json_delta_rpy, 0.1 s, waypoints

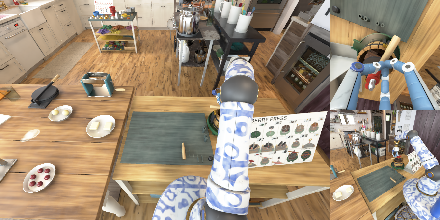R 610 -176 207, 0 -1 -100, 98 -19 0, 0, tips 0 -8 140, 7 1 142, -3 2 141. Base. Camera 19 152 796, 68 1 -74, 2 -100 0

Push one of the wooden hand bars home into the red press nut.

{"arm": {"position": {"x": -0.3, "y": 1.6, "z": -1.8}, "rotation": {"roll": -0.3, "pitch": 0.0, "yaw": -0.4}, "thumb": {"thumb_x": 0.0, "thumb_y": -8.0, "thumb_z": 7.1}, "index": {"index_x": 1.9, "index_y": 4.0, "index_z": 4.9}, "middle": {"middle_x": -5.1, "middle_y": 2.9, "middle_z": 6.0}}, "base": {"forward": 0.1, "left": 0.2, "turn_left": 0.0}}
